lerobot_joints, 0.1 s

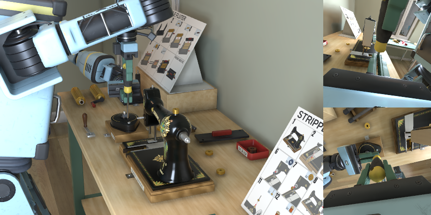R joints 120 5 -103 103 -74 76 95, 346 48 228, 0 0 -100, -3 -100 0, 34. L joints 54 51 -75 107 -26 41 -104, 345 52 143, -11 -99 -7, -99 11 1, 6. Torso joints 502. Base. Camera -46 -1455 696, 30 89 -35, 95 -32 0
{"right_j1.pos": 119.5, "right_j2.pos": 5.3, "right_j3.pos": -102.6, "right_j4.pos": 102.8, "right_j5.pos": -74.0, "right_j6.pos": 76.0, "right_j7.pos": 95.0, "right_grip.pos": 31, "left_j1.pos": 54.4, "left_j2.pos": 50.5, "left_j3.pos": -74.8, "left_j4.pos": 107.0, "left_j5.pos": -25.9, "left_j6.pos": 40.7, "left_j7.pos": -103.6, "left_grip.pos": 6, "t1.pos": 502.0, "forward.pos": 0.0, "left.pos": 0.0, "turn_left.pos": 0.0}

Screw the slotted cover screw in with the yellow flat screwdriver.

{"right_j1.pos": 121.6, "right_j2.pos": 4.4, "right_j3.pos": -105.2, "right_j4.pos": 102.6, "right_j5.pos": -71.9, "right_j6.pos": 73.3, "right_j7.pos": 119.8, "right_grip.pos": 1, "left_j1.pos": 54.1, "left_j2.pos": 49.8, "left_j3.pos": -74.5, "left_j4.pos": 106.6, "left_j5.pos": -25.8, "left_j6.pos": 40.0, "left_j7.pos": -104.1, "left_grip.pos": 6, "t1.pos": 502.8, "forward.pos": 0.0, "left.pos": 0.1, "turn_left.pos": 0.0}
